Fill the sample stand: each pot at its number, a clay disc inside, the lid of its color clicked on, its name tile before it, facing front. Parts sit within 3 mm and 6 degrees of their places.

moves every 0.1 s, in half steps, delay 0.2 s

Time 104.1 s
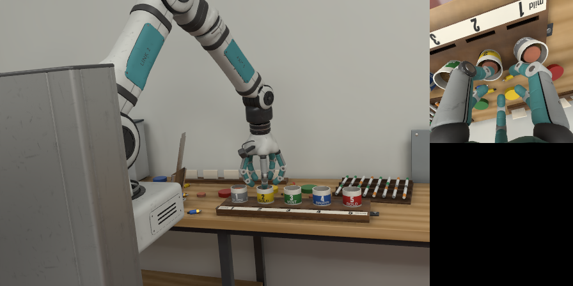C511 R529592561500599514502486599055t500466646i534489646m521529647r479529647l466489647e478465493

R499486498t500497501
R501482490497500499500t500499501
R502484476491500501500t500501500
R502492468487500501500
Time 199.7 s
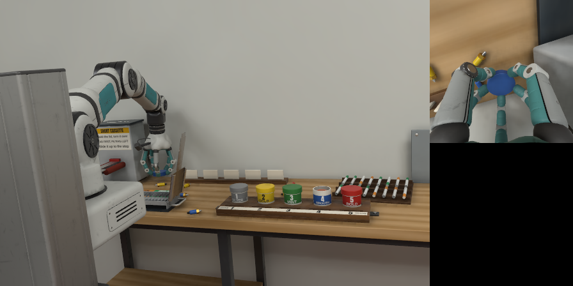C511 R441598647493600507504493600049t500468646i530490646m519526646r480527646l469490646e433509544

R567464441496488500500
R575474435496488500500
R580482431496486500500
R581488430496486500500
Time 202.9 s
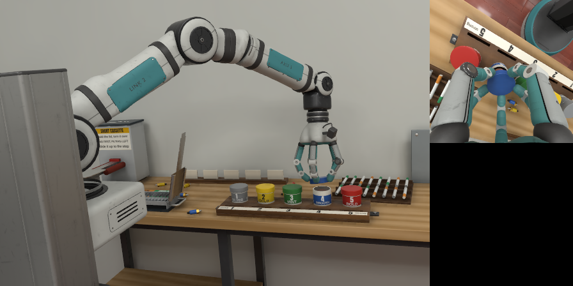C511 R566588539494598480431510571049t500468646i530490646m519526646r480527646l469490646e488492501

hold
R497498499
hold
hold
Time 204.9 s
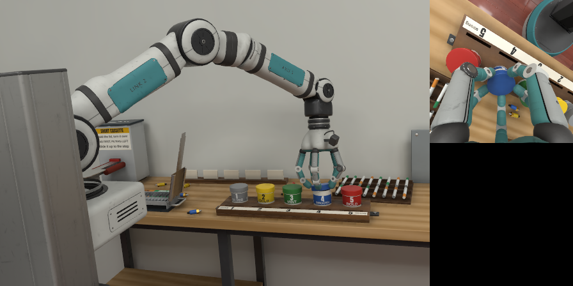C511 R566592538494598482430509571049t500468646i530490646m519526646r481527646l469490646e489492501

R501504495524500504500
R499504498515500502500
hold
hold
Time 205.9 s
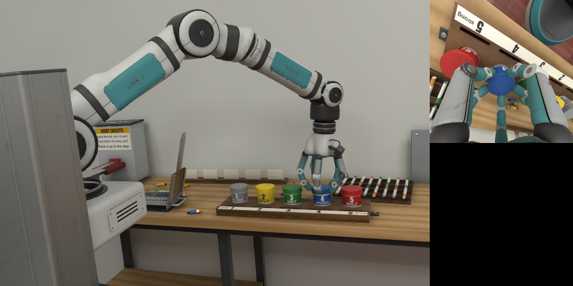C511 R567594537491600500430494571049t500468646i530490646m519527646r480527646l469490646e489488495

hold
R499508498t499523489i467510481m481473482r520473482l532512482
R500518500t499534479i455514465m473462466r528462466l545516466
R499522498t499535478i454514463m472461464r528461465l546516464
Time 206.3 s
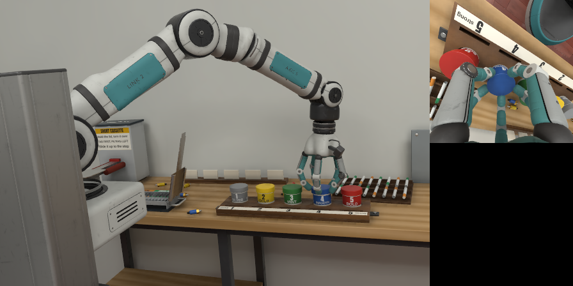C511 R566594537491600500430494571049t500468646i530490646m519527646r480527646l469490646e489488494

R497526499t499534478
R497528499t500534478i454515463r526461466l545514465
Rt500527485i463512475m477468476r521468477l537511476
R496516498t500509497i485505495m491488495r508488495l514504495
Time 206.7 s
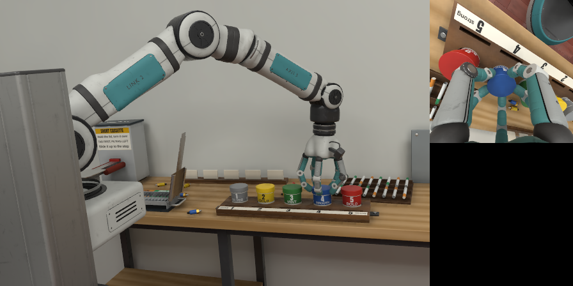C511 R567595537492600501430494571048t500470645i530490646m519526645r482527645l470491645e490489495

R496508498t500499500i500499500m500500501r500500501l500500501
R496506498t500499500l499500500
Rt500499500i500500499m500500499r499500500
Rm500500499r500500499l500500499
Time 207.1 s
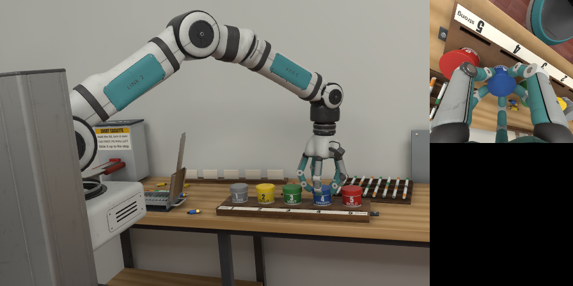C511 R567595537492600501430494571051t500468645i532489647m520528646r481529646l469491646e490489495

Rt500498500i502500500m501502499r499501499l498499500
Rt500494500i506498500m503504500r496503500l495498501
R497500499t500493500i507498500r495504500l494497501
Rt500495501i505499500m502503501r496503501l496498501
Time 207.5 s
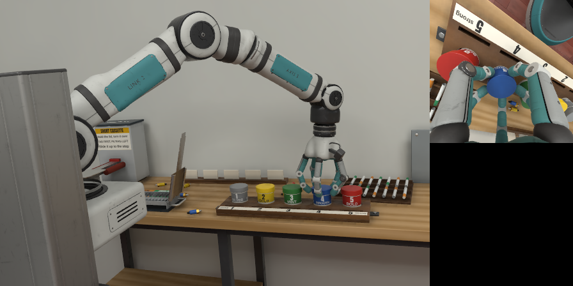C511 R567596537492600500430494571055t500466646i533489646m521529646r481530645l467490645e490489495

R497496499i502500501m501501501r499501501
R497488499t500500501r500500501
R499478498
R498466501501506502500
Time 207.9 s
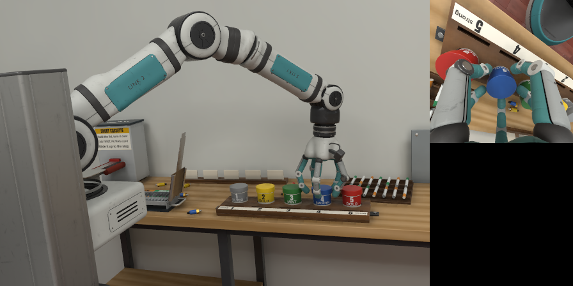C511 R567596537491600500430494571065t500460646i538488647m523532646r476533646l462488647e490489495

R496456505502516503500t500502500i498500500m499498500r501499500l502500500
R493454511500526504500t500505500i494501500m497496500r503496500l505501500
R491458520501534506500t500505500m497496500
R489470528501538506500t500505500i494502500m497496500r503496500l505502500
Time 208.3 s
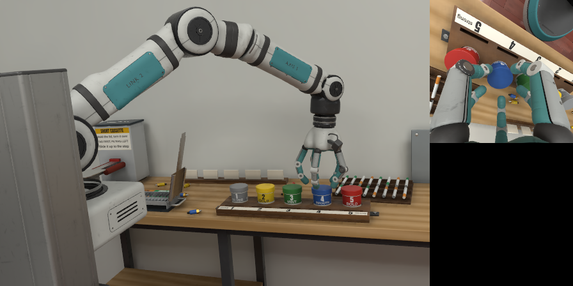C511 R566588538490599502436492576062t500461647i537488647m523532647r477532647l463488647e489487494

R488478533501538506500t500505500i494502500m497496500r503496500l505502500
R487484536502536508500t500505500m497496500r503496500l505502500
R486490534502536508500t500503499i495502498m497496499r503496499l505501499
R486494534501538506500t500512495i483506492m490486493r510486493l516505493
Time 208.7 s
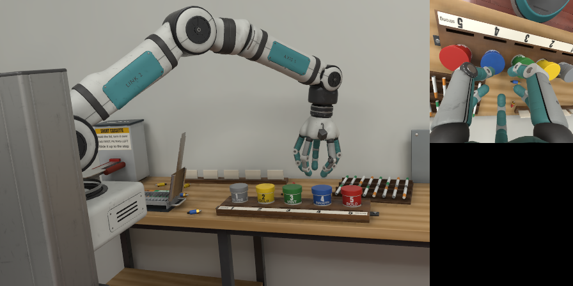C511 R564582544486599506460489591050t500468647i530490647m519527647r481527647l469490647e488486495

R485494533501538506500t500501500i499501500m500499500r500499500l501500500
R485496533501536506500t500498502i504499502
R486498532501536506500
R486500532502538508500
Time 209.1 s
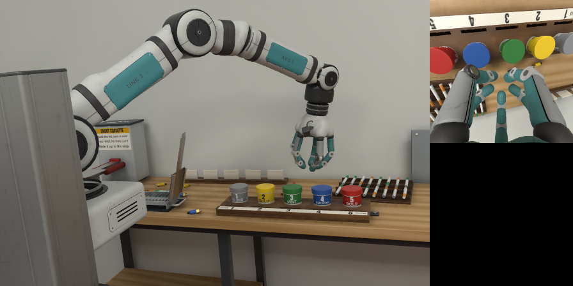C511 R561581552484598511488487598034t500474645i522493644m514520644r485520644l477492644e487488497

R488500531502538508500t500499500
R488500531501536506500
R487498529501536506500
R487498529501536506500
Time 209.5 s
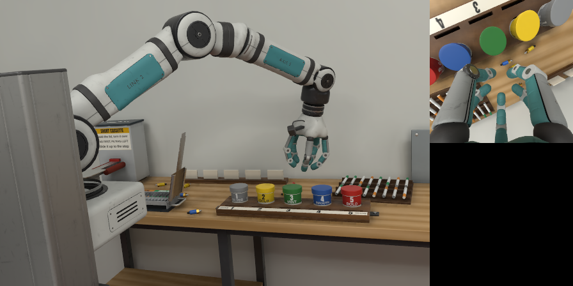C511 R559582559482597517516486598044t500470647i528491647m518524646r482524646l472491646e487489499

R487498529501538506500
R487500529501538506500
R487500529501536506500
R487498529503536505500
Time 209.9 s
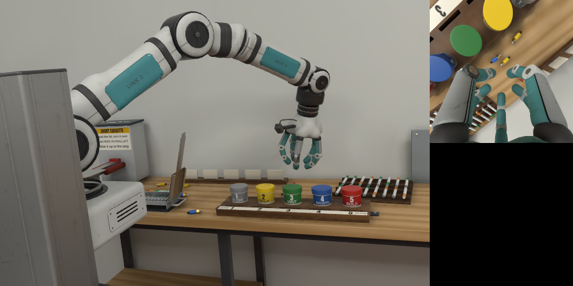C511 R557582566483596522543487589044t500470647i528491647m518524646r482524646l472491646e486488500

R487498529503538505500
R487498529501538506500
R487498529502536508500
R489498528501536506500
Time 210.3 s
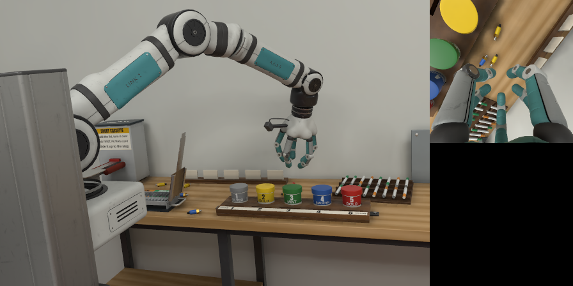C511 R554582573486595528567488573044t500470647i528491647m518524646r482524646l472491646e484487502

R489498528501536506500
R485500530501536506500
R485500530501538506500
R487500529501538506500
